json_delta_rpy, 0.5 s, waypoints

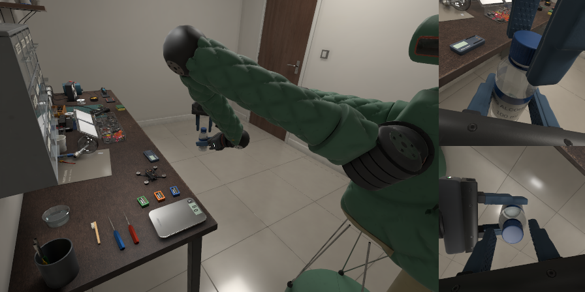R 745 353 167, 0 0 -100, 66 75 0, 46. L 754 358 95, 82 46 -34, 49 -87 0, 43. Camera -86 846 586, 72 -51 -46, -55 -83 7

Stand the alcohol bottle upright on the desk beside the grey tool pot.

{"right": {"position": {"x": -5.9, "y": -5.3, "z": 51.7}, "rotation": {"roll": 2.8, "pitch": -2.9, "yaw": -0.6}, "grip": 0.47}, "left": {"position": {"x": -2.3, "y": 4.7, "z": -0.2}, "rotation": {"roll": -0.1, "pitch": 0.1, "yaw": 0.5}, "grip": 0.32}}
